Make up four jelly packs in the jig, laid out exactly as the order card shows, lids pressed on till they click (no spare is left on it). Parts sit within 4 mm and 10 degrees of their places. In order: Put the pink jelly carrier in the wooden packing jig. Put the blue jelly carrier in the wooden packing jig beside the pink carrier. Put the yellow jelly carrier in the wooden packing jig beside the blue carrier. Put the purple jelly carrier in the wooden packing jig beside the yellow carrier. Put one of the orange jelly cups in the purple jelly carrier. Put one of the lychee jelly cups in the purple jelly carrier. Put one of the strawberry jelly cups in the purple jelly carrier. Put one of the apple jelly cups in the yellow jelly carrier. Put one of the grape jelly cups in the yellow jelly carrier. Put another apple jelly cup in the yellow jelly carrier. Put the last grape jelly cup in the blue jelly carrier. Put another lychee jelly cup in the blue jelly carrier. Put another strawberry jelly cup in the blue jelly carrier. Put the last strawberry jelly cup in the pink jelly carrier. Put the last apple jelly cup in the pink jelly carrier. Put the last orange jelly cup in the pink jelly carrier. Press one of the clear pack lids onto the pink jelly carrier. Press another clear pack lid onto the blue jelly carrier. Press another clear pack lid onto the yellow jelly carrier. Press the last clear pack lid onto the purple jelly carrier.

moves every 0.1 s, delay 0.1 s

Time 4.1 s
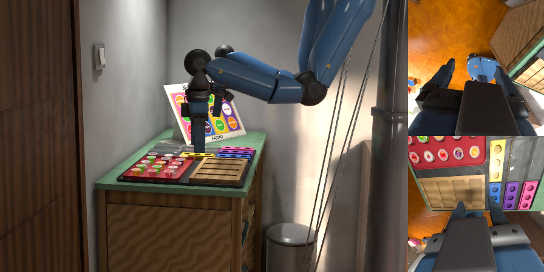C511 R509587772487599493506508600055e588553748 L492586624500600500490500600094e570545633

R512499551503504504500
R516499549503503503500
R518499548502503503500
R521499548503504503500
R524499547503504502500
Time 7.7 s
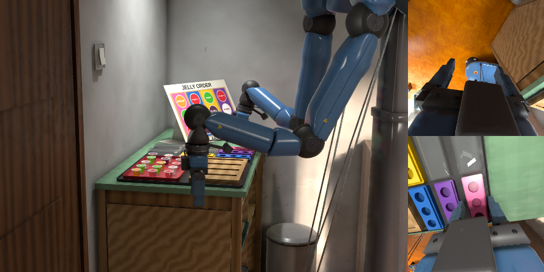C511 R531623821476597504518500598055e590590756 L492623624500600500490500600094e570582633

hold
hold
R501506499
R501511499501500500494
R501513500
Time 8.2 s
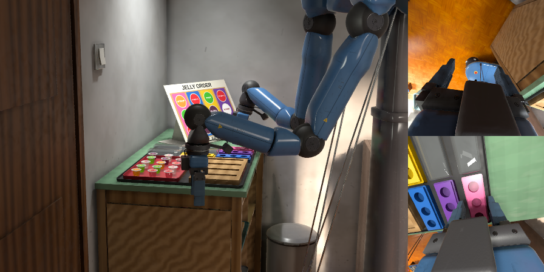C511 R531624821476597504518500598055e590589756 L492623624500600500490500600094e570582633

R500512499
R500508499
hold
hold
R500500501500500500460
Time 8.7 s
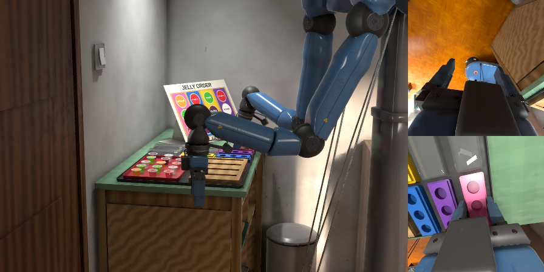C511 R531629820476597505518500598049e591590754 L492623624500600500490500600094e570582633

R500500500500500500460
R500500500500500500490
R500500500500500500490
R500500500500500500490
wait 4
R501484500
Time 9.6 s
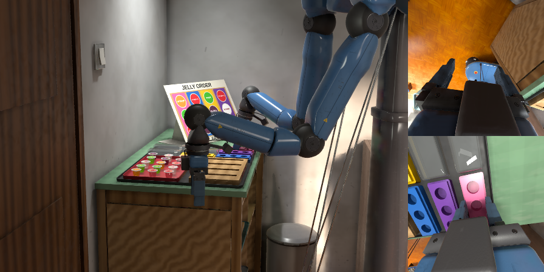C511 R531629820476597505518500598043e591590754 L492623624500600500490500600094e570582633

R500470497
R495475480
R491488461
R490496451
R489499448 L501500499
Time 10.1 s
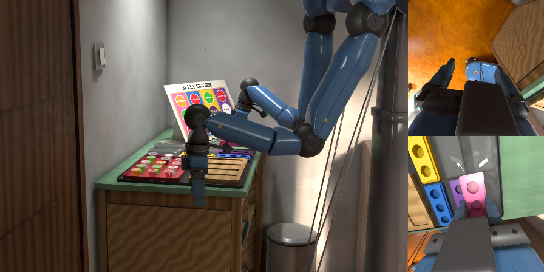C511 R529619809476597505518499598043e592590752 L492623624500600500490500600094e570582633

R489500449
R489500450
R489501450
R489501449
R489500449
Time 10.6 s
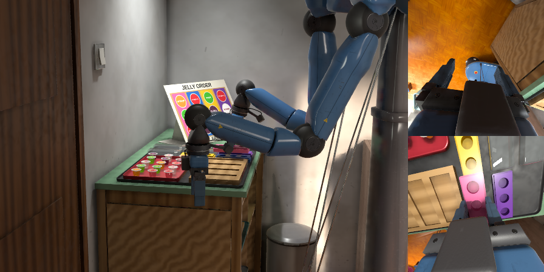C511 R522619781477597506518499598043e601590743 L493623624500600500490500600094e570582633

R489500449
R488500449
R488500450
R489501450
R489501449
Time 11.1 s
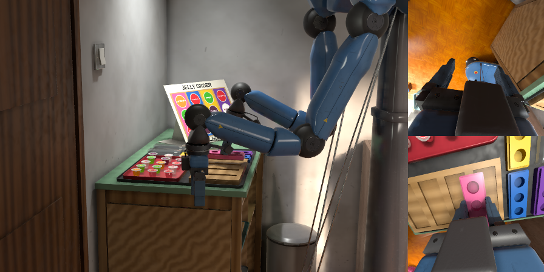C511 R516619753476597506518499598043e605590744 L493623624500600500490500600094e570582633

R488500449
R488500449
R488500448
R489500449
R490501453
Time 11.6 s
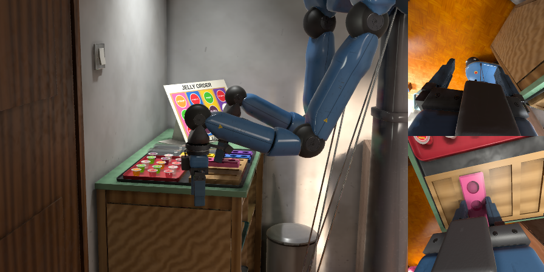C511 R509619724476597506518499598043e596590745 L492623624500600500490500600094e570582633

R491503459
R493504470499499500500
R495505481
R498503491
R500501498
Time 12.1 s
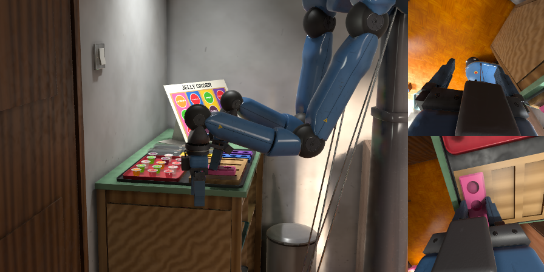C511 R506621708476597505518499598043e587590740 L492623624500600500490500600094e570582633

hold
hold
hold
R500502500
R499505500
R499506500500501500500
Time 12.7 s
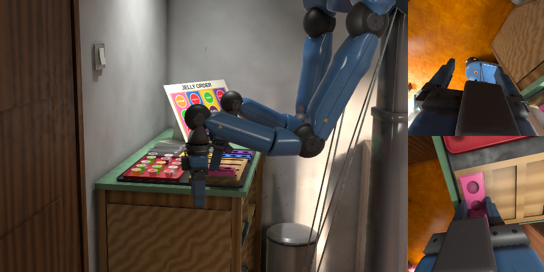C511 R506622707476597504517500598043e587590740 L492623624500600500490500600094e570582633

R500505500
R501505500
R501504500
R501504500
hold
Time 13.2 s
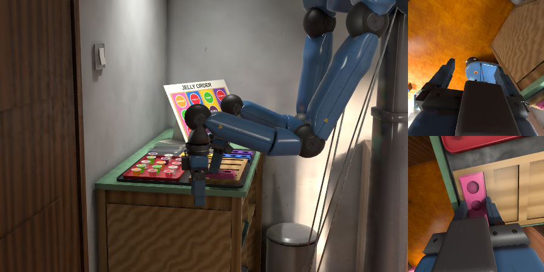C511 R505624707475597505518500598043e588590740 L493623624500600500490500600094e570582633

hold
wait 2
R500498500
R500494500
hold
R500498500
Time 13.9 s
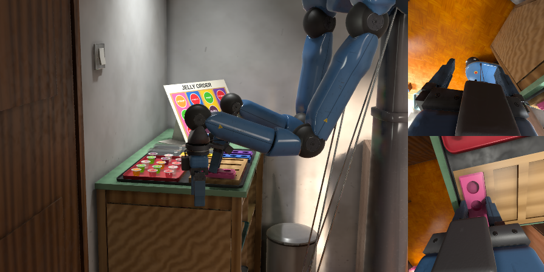C511 R505623707476597505518500598043e587590740 L492623624500600500490500600094e570582633

hold
hold
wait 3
R501499500500500498500
R502498500499500497500
R501500500
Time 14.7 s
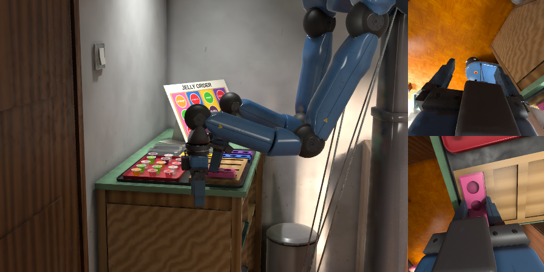C511 R506623707478597504518500598043e587590740 L492623624500600500490500600094e570582633

R500503500
R501505500
R501505500
hold
R500501500
